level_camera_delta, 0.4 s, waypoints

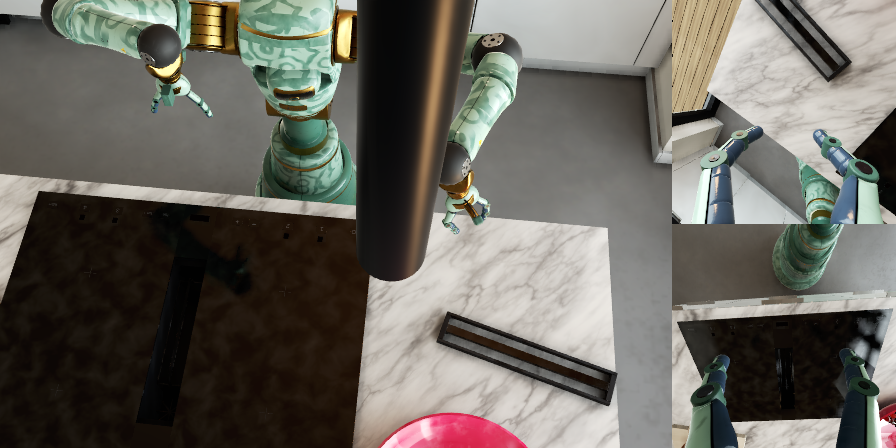R -296 1100 802, 0 100 0, 99 0 -11, 83, tips 0 -50 96, 0 49 97. L 208 1172 613, 32 94 -10, -89 27 -37, 39, tips 0 29 97, 0 -21 97. Camera 1397, -2 89 46, 100 2 0

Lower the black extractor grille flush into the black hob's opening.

R460500539500500500500 L548527426469461476468t500483497i500523493
